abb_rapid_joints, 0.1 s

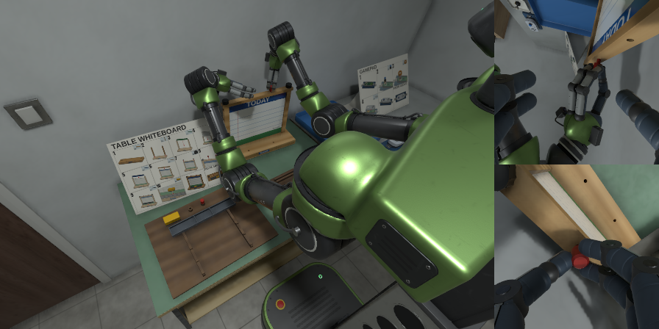R joints -10 59 75 -25 -103 -141, 749 -137 322, 2 10 -99, -77 64 5, 4, tips 0 -11 146, 12 11 146, -12 9 146. L joints 0 46 89 43 -83 -134, 709 20 371, -5 -89 -45, 99 1 -14, 73, tips 0 45 146, 12 -44 147, -12 -45 147. Torso joints 539. Base. Camera -41 460 874, 58 -35 -73, -51 -86 1
T_ROB_R: MoveAbsJ [-9.9,58.9,74.8,-25.2,-102.8,-140.7], vmax, fine, tool0;
T_ROB_R: g_MoveTo 3.9;
T_ROB_R: Set_thumb [0.0,-11.4,145.8];
T_ROB_R: Set_index [11.5,10.6,145.9];
T_ROB_R: Set_middle [-11.5,8.7,146.3];
T_ROB_L: MoveAbsJ [-0.4,46.3,88.5,42.6,-83.0,-134.3], vmax, fine, tool0;
T_ROB_L: g_MoveTo 72.9;
T_ROB_L: Set_thumb [0.0,45.5,145.7];
T_ROB_L: Set_index [11.5,-44.4,146.6];
T_ROB_L: Set_middle [-11.5,-44.6,147.0];
Set_torso [539.2];
Set_base [0.0,0.0,0.0];

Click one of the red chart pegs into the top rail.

T_ROB_R: MoveAbsJ [-9.9,58.9,74.6,-25.2,-102.7,-140.6], vmax, fine, tool0;
T_ROB_R: g_MoveTo 0.0;
T_ROB_R: Set_thumb [0.0,-3.1,142.4];
T_ROB_R: Set_index [11.5,5.0,144.3];
T_ROB_R: Set_middle [-11.5,3.1,144.5];
T_ROB_L: g_MoveTo 73.7;
T_ROB_L: Set_thumb [0.0,46.1,145.6];
T_ROB_L: Set_index [11.5,-44.8,146.6];
T_ROB_L: Set_middle [-11.5,-45.0,147.0];
Set_base [0.0,-0.1,0.0];
